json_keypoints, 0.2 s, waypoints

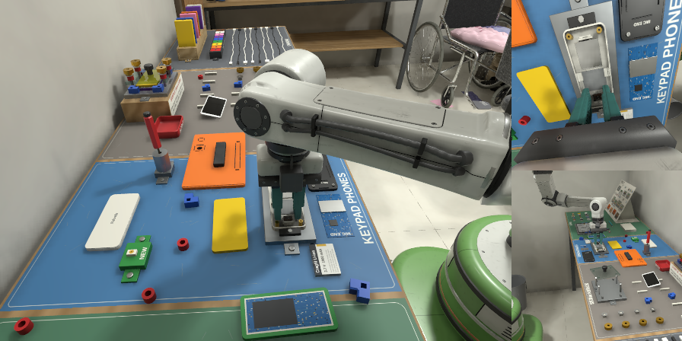R 616 94 829, 0 0 -100, -100 -2 0, 23. Base. Camera 660 476 1208, 1 -79 -61, -100 1 -4
{"arm": {"points": [616.6, 93.5, 949.4, 637.9, 94.0, 829.4, 595.1, 93.4, 829.4]}, "base": [0.0, 0.0, 0.000]}

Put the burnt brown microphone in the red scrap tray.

{"arm": {"points": [615.8, 94.1, 947.2, 633.8, 93.6, 827.2, 598.0, 93.3, 827.2]}, "base": [0.0, 0.1, 0.000]}
